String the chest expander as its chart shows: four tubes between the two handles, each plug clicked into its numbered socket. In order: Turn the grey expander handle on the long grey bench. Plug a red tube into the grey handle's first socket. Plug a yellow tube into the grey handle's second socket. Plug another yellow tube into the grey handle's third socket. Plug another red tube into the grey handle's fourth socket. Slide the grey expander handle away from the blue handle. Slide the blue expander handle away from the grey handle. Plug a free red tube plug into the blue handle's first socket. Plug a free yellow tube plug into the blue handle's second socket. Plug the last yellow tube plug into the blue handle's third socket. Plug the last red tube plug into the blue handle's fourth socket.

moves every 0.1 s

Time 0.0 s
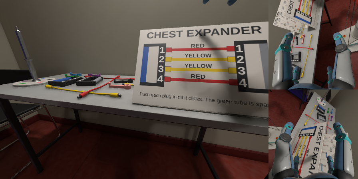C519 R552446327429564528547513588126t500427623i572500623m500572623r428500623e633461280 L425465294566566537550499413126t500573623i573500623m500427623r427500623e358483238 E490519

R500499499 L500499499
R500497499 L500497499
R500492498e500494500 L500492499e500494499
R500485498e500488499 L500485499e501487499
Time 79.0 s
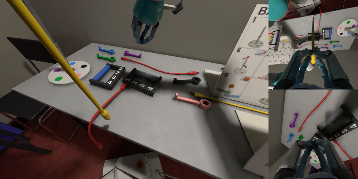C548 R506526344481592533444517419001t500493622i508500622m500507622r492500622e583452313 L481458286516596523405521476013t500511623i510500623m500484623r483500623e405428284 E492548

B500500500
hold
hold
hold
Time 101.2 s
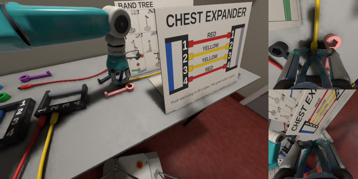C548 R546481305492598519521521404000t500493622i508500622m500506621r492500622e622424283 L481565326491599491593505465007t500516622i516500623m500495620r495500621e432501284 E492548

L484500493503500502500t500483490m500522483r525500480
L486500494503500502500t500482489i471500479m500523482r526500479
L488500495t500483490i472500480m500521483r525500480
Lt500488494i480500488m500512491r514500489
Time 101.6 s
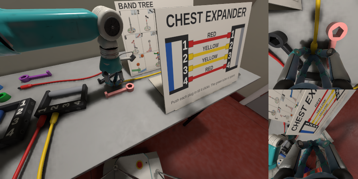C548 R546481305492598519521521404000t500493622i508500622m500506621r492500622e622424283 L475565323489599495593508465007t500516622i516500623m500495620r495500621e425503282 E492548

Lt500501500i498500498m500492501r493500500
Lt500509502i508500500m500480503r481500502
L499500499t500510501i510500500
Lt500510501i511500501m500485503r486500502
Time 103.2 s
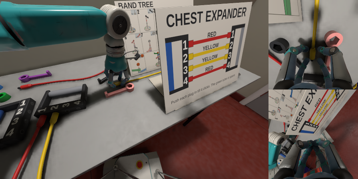C548 R546481305492598519521521404000t500493622i508500622m500506621r492500622e622424283 L480565325489599494593509465036t500525623i525500623m500475623r476500623e431501284 E492548

hold
hold
hold
hold
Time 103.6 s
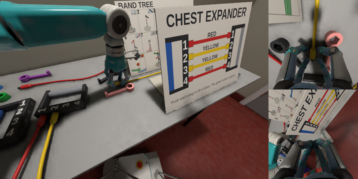C548 R546481305492598519521521404000t500493622i508500622m500506621r492500622e622424283 L480565325489599494593509465036t500525623i525500623m500475623r476500623e431501284 E492548

hold
hold
hold
L503499502501502500500t500498499i498500499m500503499r503500499
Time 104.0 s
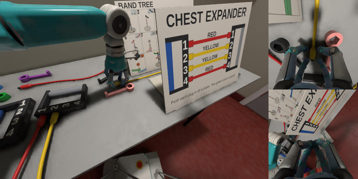C548 R546481305492598519521521404000t500493622i508500622m500506621r492500622e622424283 L480565325489599494593509465036t500525623i525500623m500475623r476500623e431501284 E492548

L506499504501504500500t500494498i492500497m500508497r508500497
L505498503500503500500t500498499i497500499m500503499r503500499
Lt500495498i493500497m500507497r508500497
Lt500502502i503500502m500497502r496500502
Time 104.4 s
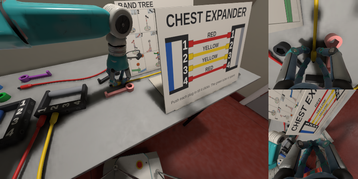C548 R546481305492598519521521404000t500493622i508500622m500506621r492500622e622424283 L482565327489599495592509462027t500521622i520500621m500480621r481500621e433500285 E492548

Lt500502502
hold
L500500500
L500502500t500501500r499500500
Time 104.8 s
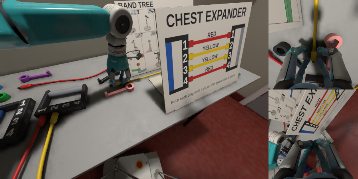C548 R546481305492598519521521404000t500493622i508500622m500506621r492500622e622424283 L482565327489599495592509462031t500523624i523500623m500478623r477500623e433500285 E492548

L500504499
L500504499
L500504499
L500505500
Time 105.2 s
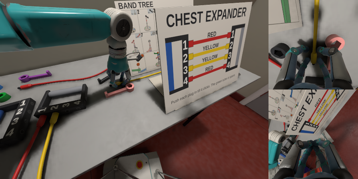C548 R546481305492598519521521404000t500493622i508500622m500506621r492500622e622424283 L482567327489599495592509462032t500523623i523500623m500477623r477500623e434501284 E492548

L500504500
L499498499
hold
hold
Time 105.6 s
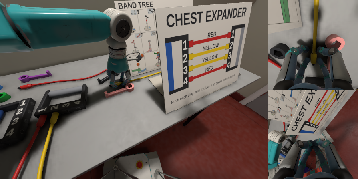C548 R546481305492598519521520404000t500493622i508500622m500506621r492500622e622424283 L482567327489599495592508462032t500523623i523500623m500477623r477500623e433501284 E492548

hold
hold
hold
L499500500500501500500
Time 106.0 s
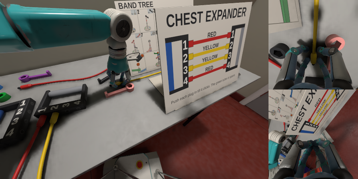C548 R546481305492598519521521404000t500493622i508500622m500506621r492500622e622424283 L482567327489599495592509462032t500523623i523500623m500477623r477500623e433501284 E492548

L497500499t500496500i496500500m500504500r504500500
L497501499t500495500i495500500m500505500r505500500
L498501499t500495500i495500500m500505500r505500500
Lt500495500i495500500m500506500r505500500
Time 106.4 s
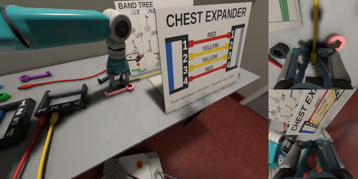C548 R546481305492598519521521404000t500493622i508500622m500506621r492500622e622424283 L481567327489599495592508461025t500519623i519500623m500480624r480500623e433501284 E492548

Lt500495500i495500500m500501500r500500499
Lt500495500i495500500m500500499r500500499
Lt500501500i495500500
Lt500499500i498500500m500503499r501500500
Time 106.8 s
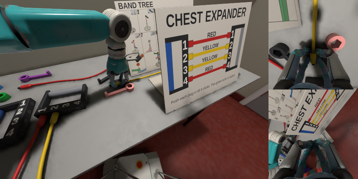C548 R546481305492598519521521404000t500493622i508500622m500506621r492500622e622424283 L481567327489599495592508461022t500516624i515500624m500480624r480500623e433501284 E492548

Lt500489494i485500492m500518492r515500493
Lt500480488i473500481m500530482r528500483
Lt500474482i466500472m500536473r536500474
Lr534500476
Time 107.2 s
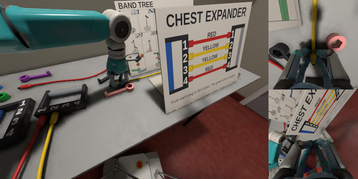C548 R546481305492598519521521404000t500493622i508500622m500506621r492500622e622424283 L481567327489599495592508461016t500514622i513500622m500484622r483500622e433501284 E492548

hold
hold
hold
hold
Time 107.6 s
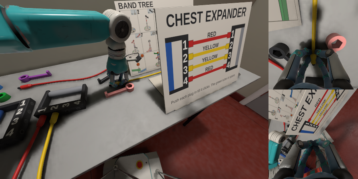C548 R546481305492598519521521404000t500493622i508500622m500506621r492500622e622424283 L481567327489599495592509461016t500513622i512500622m500484622r483500622e433501284 E492548

hold
hold
hold
hold
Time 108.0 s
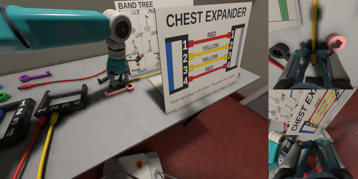C548 R546481305492598519521521404000t500493622i508500622m500506621r492500622e622424283 L481567327489599495592509461016t500513622i512500622m500484622r483500622e433501284 E492548

hold
hold
Rm500499499
hold
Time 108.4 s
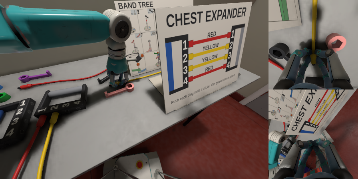C548 R546481305492598519521521404000t500493622i508500622m500506621r492500622e622424283 L481567327489599495592509461016t500513622i512500622m500484622r483500622e433501284 E492548

hold
hold
hold
L499488499
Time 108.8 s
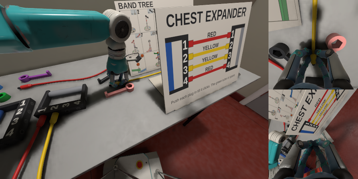C548 R546481305492598519521521404000t500493622i508500622m500507621r492500622e622424283 L481567327489599495592509461016t500513622i512500622m500484622r483500622e433501284 E492548

L499475499
L499463498t500478486i470500477m500531478r530500480
L498458496501501500500t500483490i476500484m500525485r524500486
Rr506500498 L496462495502506500500
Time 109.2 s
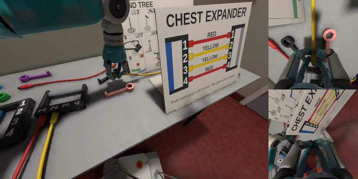C548 R546481305492598519521521404000t500493622i508500622m500507621r492500622e622424283 L480554326489599496591509461016t500514622i512500622m500484622r483500622e428497286 E492548

L494468493503512500500
Rm500498499r506500497 L492466490504519499500m500526484e477486504
L489460487505524499500e471480504
Ri495500498 L486456486505526500500t500481489i474500482m500527483r526500484e468470506
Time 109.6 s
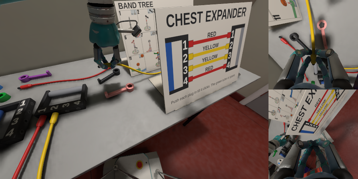C548 R546481305492598519521521404001t500493622i508500622m500507621r492500622e622424283 L477539323490599505578511439016t500514622i513500622m500484622r483500622e418491288 E492548

Rr505500497 L486454485505527500500t500479487i472500479m500530479r529500481e468466505
L486454485505526499500t500477485i469500475m500533476r532500478e467461502
L486454484505526499500t500476483i468500473m500534474r533500476e470462499
L485454484506526499500
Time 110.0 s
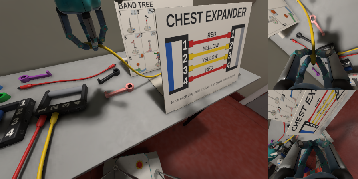C548 R546481305492598519521521404001t500493622i508500622m500507621r492500622e622424283 L470519317496599516549516414015t500513622i512500622m500484622r483500622e404475289 E492548

L485454484506526499500
L485453485505526499500
L486453485505526500500
L486453485506526500500
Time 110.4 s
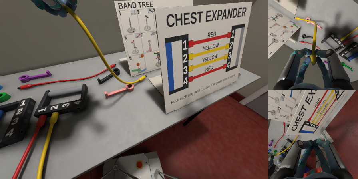C548 R546481305492598519521521404001t500493622i508500622m500507621r492500622e622424283 L464500311505597524513524404015t500513622i512500622m500484622r483500622e393465285 E492548

L485454485506526499500
Ri494500497 L485456486505526499500
L486458486505527499500
L490464488506528499500
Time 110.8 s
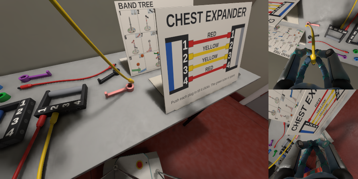C548 R546481305492598519521521404001t500493622i508500622m500507621r492500622e622424283 L459483306516595528480531407015t500513622i512500622m500484622r483500622e383456278 E492548

L495469488507529500500t500478486i471500478m500531478r530500480
L501470486506528502500t500483490i476500484m500525484r524500486
L508468483505526504500
L521471479504523507500
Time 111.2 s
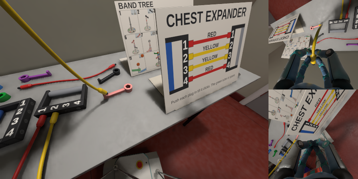C548 R546481305492598519521521404001t500493622i508500622m500507621r492500622e622424283 L459468299527593526441538429016t500514622i512500622m500484622r483500622e381451276 E492548

L533476476504521508500e528469517
L541483477503520508500e535465517
L544490478503519508500e541470518
L544494479504519508500
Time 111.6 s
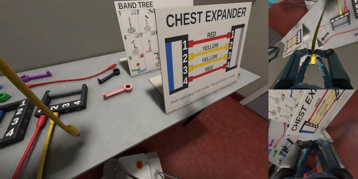C548 R546481305492598519521521404001t500493622i508500622m500507621r492500622e622424283 L474461290524594523418532453016t500514622i512500622m500484622r483500622e396438283 E492548

L542495480504520508500
L534496484503516507500
L524497488502511505500
L512497494501506502500
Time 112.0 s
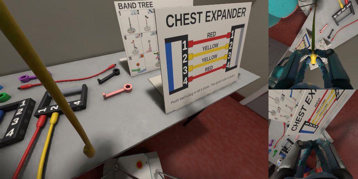C548 R546481305492598519521521404001t500493622i508500622m500507621r492500622e622424283 L489459283519596522406525475016t500514622i512500622m500484622r483500622e413432288 E492548

hold
hold
L500499499
hold
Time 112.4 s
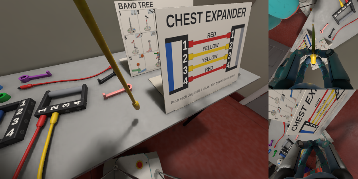C548 R546481305492598519521521404001t500493622i508500622m500507621r492500622e622424283 L490459283520596522406525477016t500514622i512500622m500484622r483500622e414431289 E492548

hold
hold
hold
hold
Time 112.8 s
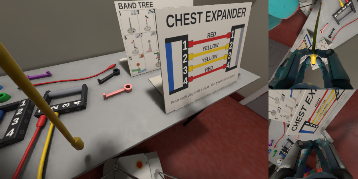C548 R546481305492598519521521404001t500493622i508500622m500507621r492500622e622424283 L490459283520595522406525477016t500514622i512500622m500484622r483500622e414432289 E492548

B500500502
B500500507
B500500518
B500500531
